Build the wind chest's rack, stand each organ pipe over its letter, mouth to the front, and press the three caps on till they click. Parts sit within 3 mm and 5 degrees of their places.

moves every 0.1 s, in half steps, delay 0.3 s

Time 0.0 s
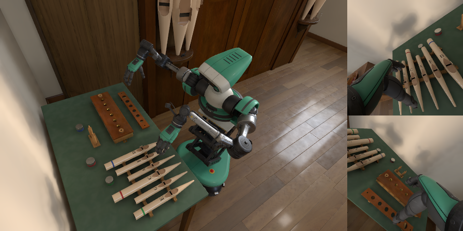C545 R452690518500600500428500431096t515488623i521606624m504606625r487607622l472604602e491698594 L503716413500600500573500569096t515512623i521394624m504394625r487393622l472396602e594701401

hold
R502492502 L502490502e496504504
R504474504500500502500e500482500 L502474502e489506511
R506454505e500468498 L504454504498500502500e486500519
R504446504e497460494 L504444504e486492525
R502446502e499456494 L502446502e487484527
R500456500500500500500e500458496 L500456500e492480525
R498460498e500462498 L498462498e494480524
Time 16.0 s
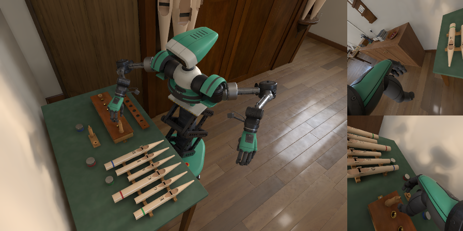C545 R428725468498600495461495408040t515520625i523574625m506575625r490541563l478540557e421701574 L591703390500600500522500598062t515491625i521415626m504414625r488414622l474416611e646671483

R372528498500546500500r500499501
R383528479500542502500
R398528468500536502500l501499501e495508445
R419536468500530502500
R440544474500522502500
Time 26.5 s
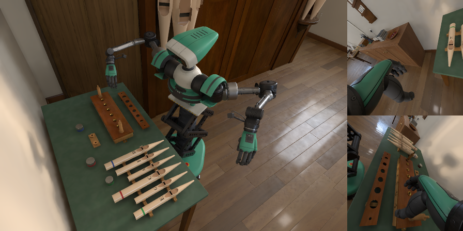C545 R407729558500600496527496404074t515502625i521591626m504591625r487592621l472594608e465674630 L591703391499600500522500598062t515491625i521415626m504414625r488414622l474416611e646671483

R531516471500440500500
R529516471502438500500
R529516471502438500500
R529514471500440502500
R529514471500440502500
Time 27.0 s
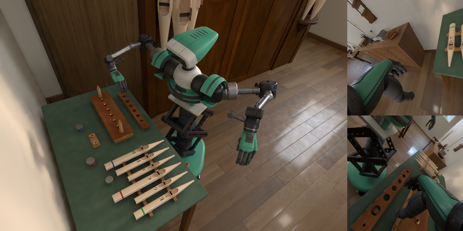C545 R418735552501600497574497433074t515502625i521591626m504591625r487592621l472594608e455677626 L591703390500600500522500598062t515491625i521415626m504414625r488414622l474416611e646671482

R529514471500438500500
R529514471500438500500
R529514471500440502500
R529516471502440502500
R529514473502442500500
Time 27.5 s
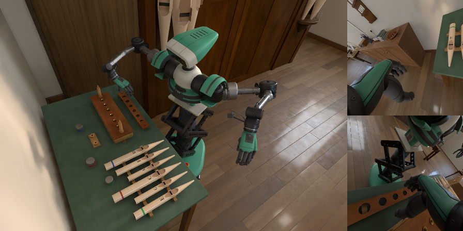C545 R426739545501600498599498483074t515502625i521591626m504591625r487592621l472594608e441682616 L591703391500600500522500598062t515491625i521415626m504414625r488414622l474416611e646671483

R526512474500446500500
R524514476500452502500
R520526480500460502500
R517538486500468500500
R511546491500480500500
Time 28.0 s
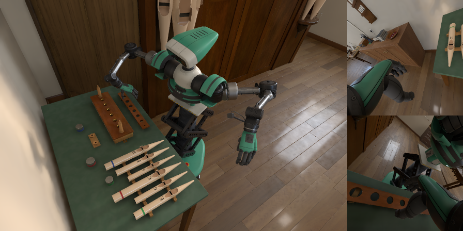C545 R433743537501600500593499536074t515502625i521591626m504591625r487592621l472594608e431687604 L591703390500600500522500598062t515491625i521415626m504414625r488414622l474416611e646671483

R504546496500490500500
R500536500500496500500
R500524500
R502512500
hold
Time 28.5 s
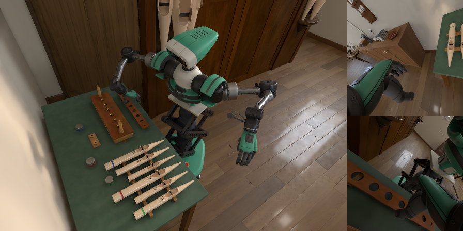C545 R437753534500600500582500558074t515502625i521591626m504591625r487592621l472594608e427692597 L591703390500600500522500598062t515491625i521415626m504414625r488414622l474416611e646671483

R500500500
hold
R500502500
R500518500
R500536498e496502496
R500544498
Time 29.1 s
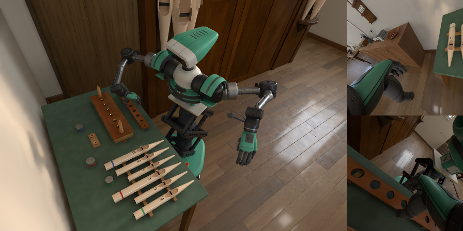C545 R437756534500600500581500558074t515502625i521591626m504591625r487592621l472594608e427693596 L591703390500600500522500598062t515491625i521415626m504414625r488414622l474416611e646671483

R500540498500500502500
R502530500
R500520500
R500510500
hold
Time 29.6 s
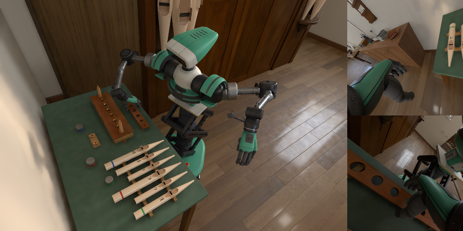C545 R437765533500600500581500558074t515502625i521591626m504591625r487592621l472594608e426694594 L591703390500600500522500598062t515491625i521415626m504414625r488414622l474416611e646671482

hold
Rt500501500i500498500m500497500r500497500l500497501
Rt500507500i500492500m500492500r500491500l500492502
Rt500510500i500489500m500488500r500488500l500489501
Rt500510500i500489500m500489500r500489500l500494500
Rt500509500i500496500m500495500r500495500l500496500
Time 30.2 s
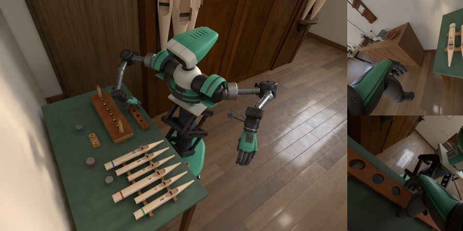C545 R437767533499600500581500558072t515503625i521590626m504590625r487591621l472592608e426695594 L591703390500600500522500598062t515491625i521415626m504414625r488414622l474416611e646671483

Rt500498500i500496500m500499500r500497500l500497500
Rt501512499i500493499m500496499r500496500l500494500
Rt502528495i500485498m500492498
R500496500t503540489i500481496m500489497r500495499
R500476500t502538490r500495499
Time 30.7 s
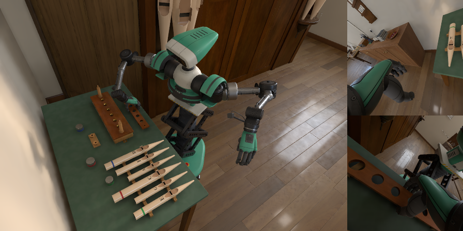C545 R437767533499600500581500558054t515511625i521580626m504580626r487579621l472581609e426695594 L591703390500600500522500598062t515491625i521415626m504414625r488414622l474416611e646671483

R500450500500502500500t502536491i499479496m501487498l500496500
R498426502t500530493i499481497m501488498
R496412502500506500500t500525495i500485498m501491498r501496500
R488412501500520500500t499518497i500488499m500493499r501498500
R478424502500536500500t499514498i500491499m500494499
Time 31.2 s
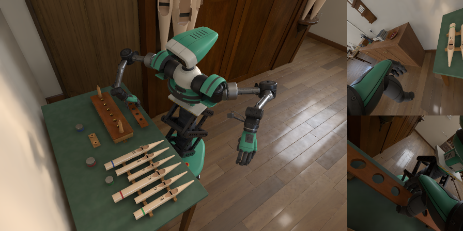C545 R437760533499600500582500558050t516514625i521579625m504578626r487578621l472575609e426694595 L591703390500600500522500598062t515491625i521415626m504414625r488414622l474416611e646671482

R468448503500550500500t498510499i500493499m500495499
R463470505500558500500t498509499i500495499m500496499r500499500
R463480505500562500500t499510499
R463482505500562500500t500515498i500493499m500495499r500498500
R464480503500560500500t501520498i500491499m500494499
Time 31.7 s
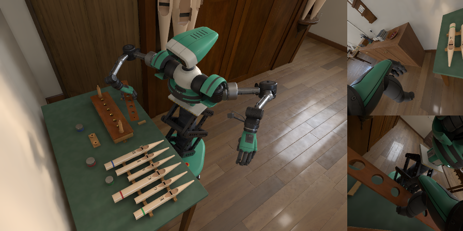C545 R431742534499600500595501532052t515511625i521578626m504578626r488578622l472573609e429688601 L591703390500600500522500598062t515491625i521415626m504414625r488414622l474416611e646671483

R464480503500560500500t501522497i499489499m500493499r500497499
R463480505500562500500
R463480505500562500500t501520497
R466480503500560502500t501519497i500490498
R468480499500560502500t501518498i500491499r500498500e526492526
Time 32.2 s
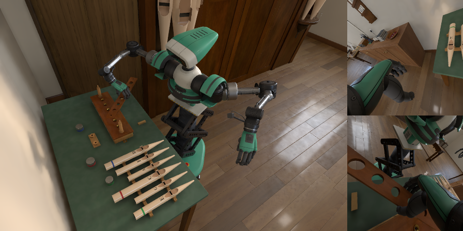C545 R422737535500600500597500477051t515512624i521578626m504578626r488578622l472573609e434685609 L591703390500600500522500598062t515491625i521415626m504414625r488414622l474416611e646671483

R469480493498560500500t500517498m501494499e524500524
R471480489498560500500e524496522
R475480488500560502500t500516498e524488520
R477480486500562502500i500492499e524490520
R480480480500562502500
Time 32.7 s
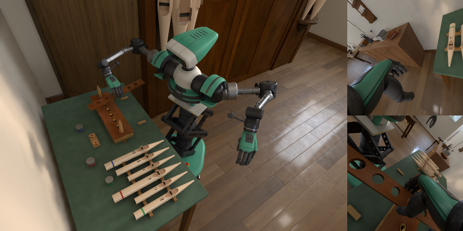C545 R413732534500600500571500429051t516512624i521578626m504578626r488577622l472573609e441682616 L591703390500600500522500598062t515491625i521415626m504414625r488414622l474416611e646671482

R482478474498560500500t500515498
R486482473500560500500
R487480469500560502500
R489480465500560502500
R489480465498560502500
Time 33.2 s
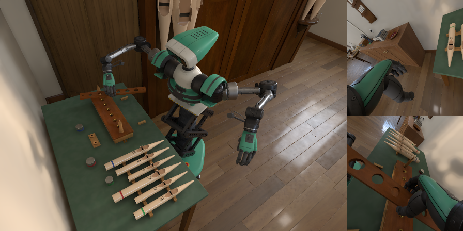C545 R407727530500600500522500403051t516512624i521578626m504578626r488577622l472573609e446680620 L591703391500600500522500598062t515491625i521415626m504414625r488414622l474416611e646671483

R491480465498560500500
R491480465500560500500
R491482465500560500500
R491482465500558500500
R491482469500554502500
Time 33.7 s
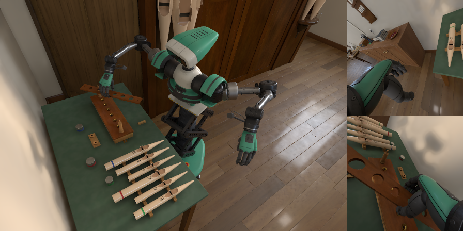C545 R404722521500600500468500405051t516512624i521578626m504578626r488577622l472573609e447678621 L591703391500600500522500598062t515491625i521415626m504414625r488414622l474416611e646671483

R491484471500548502500
R492492477500540500500
R494504481500532500500
R497520488500522500500
R501534492500512500500
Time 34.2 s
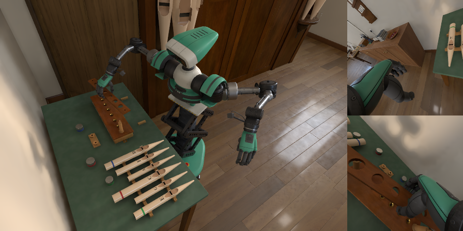C545 R402718513499600500428499431051t516512624i521578626m504578626r488577622l472573609e439680614 L591703390500600500522500598062t515491625i521415626m504414625r488414622l474416611e646671483

R500532498
R500522500
R502512500
hold
hold
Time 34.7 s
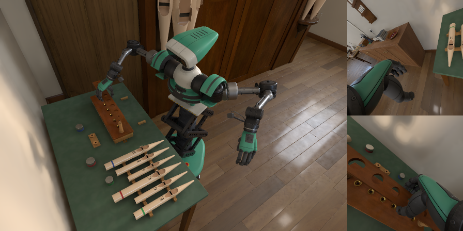C545 R401724510500600500419500442051t516512624i521578626m504578626r488577622l472573609e435683609 L591703390500600500522500598062t515491625i521415626m504414625r488414622l474416611e646671483

hold
R498508502502500502500
R496518502504500504500
R498522500504500502500
R500520500
R500518500
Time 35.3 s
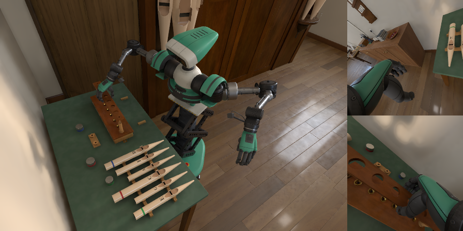C545 R401726510499600500419499442051t516512624i521578626m504578626r488577622l472573609e435683610 L591703390500600500522500598062t515491625i521415626m504414625r488414622l474416611e646671483

R500518500
R500518500
R500516502
R500510502
hold
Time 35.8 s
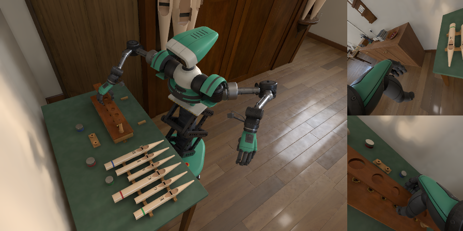C545 R400732510498600502419500442051t516512624i521578626m504578626r488577622l472573609e435683609 L591703390500600500522500598062t515491625i521415626m504414625r488414622l474416611e646671483

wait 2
Rt500508499i500496499m500497499r500499500
Rt499500500i500499500m500499500r500499500
Rt500499500i500501500m500501500r500501500l500501500
Rt500499500i500502500m500502500r500502500l500502500
Rt500499500i500503500m500503500r500503500l500503500
Rt500498500i500503500m500503500r500504500l500504500
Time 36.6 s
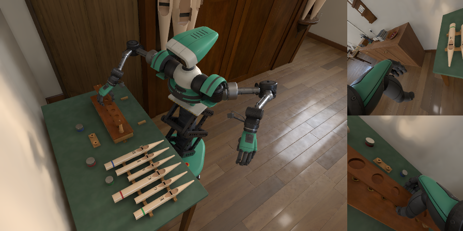C545 R400734510498600502419500442053t516510624i521579625m504578626r488577622l472573609e435683609 L591703390500600500522500598062t515491625i521415626m504414625r488414622l474416611e646671483

Rt500493500i500508500m500510500r500510500l500513500
Rt500495500m500508499l500514500
Rt499498500
hold
R500490500l501501500
R500472500
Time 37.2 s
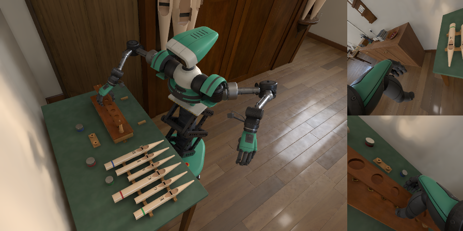C545 R400734511498600502419500442068t516504624i521587626m504587626r487587622l472587609e435683609 L591703390500600500522500598062t515491625i521415626m504414625r488414622l474416611e646671483

R500450500
R502434500498502498500
R502430500
R500436500
R500444500500500498500
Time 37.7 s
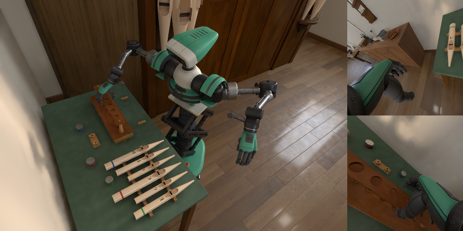C545 R400729511498600502419499442069t515505624i521588625m504589625r487589622l473590609e435683609 L591703390500600500522500598062t515491625i521415626m504414625r488414622l474416611e646671483

R500454500
R500464500498500498500
R500476500
R500484502
hold
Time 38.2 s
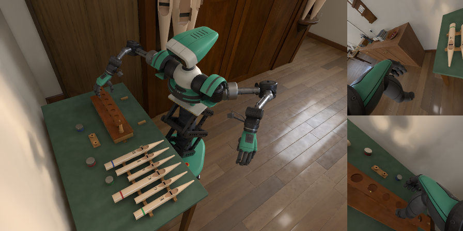C545 R401713511500600501418500442069t515505624i521588625m504589625r487589622l473589609e433683608 L591703390500600500522500598062t515491625i521415626m504414625r488414622l474416611e646671483

hold
hold
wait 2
B501506498
B503517495
B506529491
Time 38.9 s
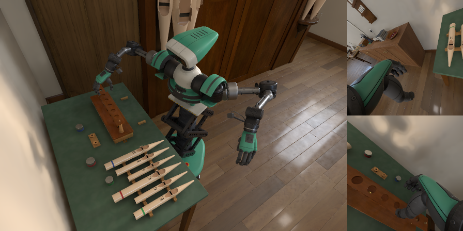C545 R401709511500600500418500442069t515505624i521588625m504589625r487589622l473589609e433683607 L591703390500600500522500598062t515491625i521415626m504414625r488414622l474416611e646671483

B508539489
B510549486
B511556484
B512560482
B512561482
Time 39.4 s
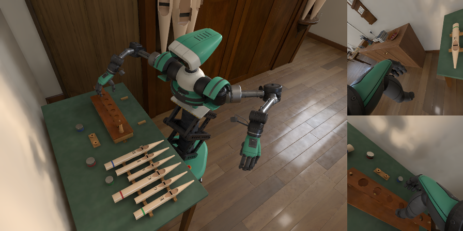C545 R406709506501600500417500444069t515505624i521588625m504589625r487589622l473589609e441683601 L594702381500600500524500597062t515491625i521415626m504414625r488414622l474416611e651671472

B512560482
B511556484
B509549486
B508541488
B506530491
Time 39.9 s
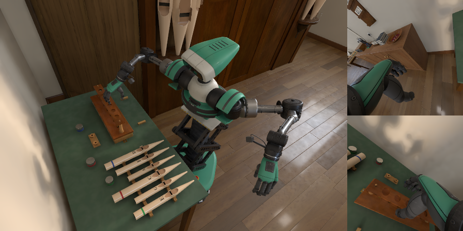C545 R424709488500600500414500449069t515505624i521588625m504589625r487589622l473589609e464683582 L603703352499600501530500595062t515491625i521415626m504414625r488414622l474416611e665671440

B503518495
hold
hold
hold
hold
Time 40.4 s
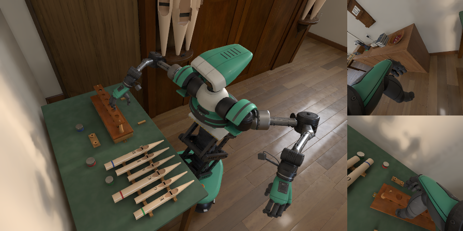C545 R434709477500600500412500453069t515505624i521588625m504589625r487589622l473589609e477683569 L608704334499600501534499594062t515491625i521415626m504414625r488414622l474416611e673671420

hold
hold
hold
hold
hold
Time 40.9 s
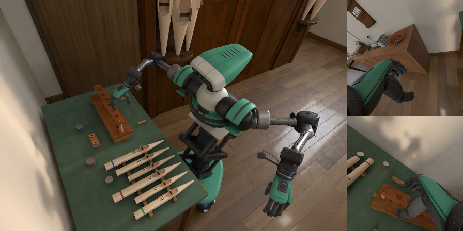C545 R433709477500600500412500453069t515505624i521588625m504589625r487589622l473589609e478683569 L608703335500600501534500594062t515491625i521415626m504414625r488414622l474416611e673671419

R499500492498500502500
R494500479492500503500
R487500465486498505500
R483498450479498506500
R482496432471496507500
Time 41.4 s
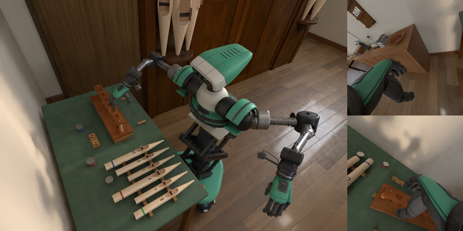C545 R433709477500600499412500453069t515505624i521588625m504589625r487589622l473589609e477683569 L608703335500600500534500594062t515491625i521415626m504414625r488414622l474416611e673671420

R482494416465494509500
R485490402461492508500e475512472
R492486391457488510500e473510463
R501478382451484509500e473510461
R518478373449478507500e472512457
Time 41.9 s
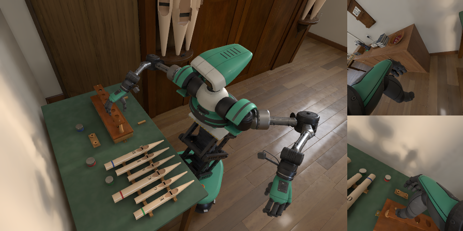C545 R429709462495598479414485452069t515505624i521588625m504589625r487589622l473589609e473686565 L608703335500600500534500594062t515491625i521415626m504414625r488414622l474416611e673671420

R536474371447470507500e472510453
R556474371449462505500e473508449
R578476375451454505500e472504439
R601480383455448506500e472500431
R624492395463438507500e474498429
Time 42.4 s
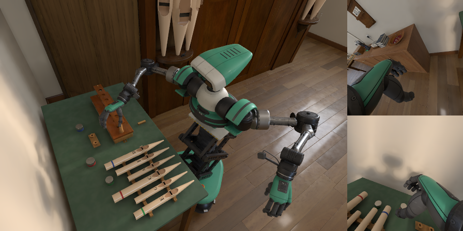C545 R431703429496580441424459450069t515505624i521588625m504589625r488589622l473589609e466689553 L608703335500600500534500594062t515491625i521415626m504414625r488414622l474416611e673671420

R641502413475430512500e477490424
R645524435488426521500e481482420
R631544456499430528500e487476422
R609562476511436535500e492472431
R583574494520444540500e496468435
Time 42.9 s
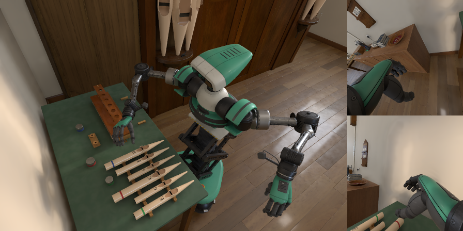C545 R459699399527557423457435437069t515505624i521588625m504589625r488589622l473589609e459688536 L608703335500600500534500594062t515491625i521415626m504414625r488414622l474416611e673671420

R558582505526452543500e499464442
R533582513530458543500e503464444
R512578517532466543500e506462452
R496574522532472543500e508466457
R484566525531478539500e509466465
